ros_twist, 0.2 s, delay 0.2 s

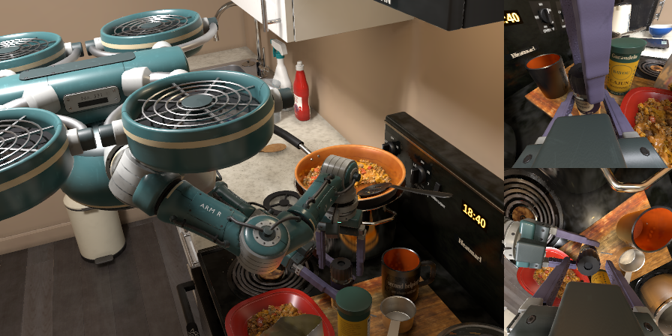R 380 -230 131, 0 0 -100, 77 -64 0, 69. L 382 -233 75, 53 -76 -38, -82 -57 0, 51. Camera 6 -1048 901, 21 84 -50, 95 -30 -9

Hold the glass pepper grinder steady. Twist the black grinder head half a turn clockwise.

right_twist: {linear: {x: 0.000, y: 0.000, z: 0.000}, angular: {x: 0.00, y: 0.00, z: 0.00}}
right_gripper: {position: 0.011}
left_twist: {linear: {x: -0.005, y: 0.000, z: -0.004}, angular: {x: 0.01, y: 0.00, z: -0.01}}
left_gripper: {position: 0.034}
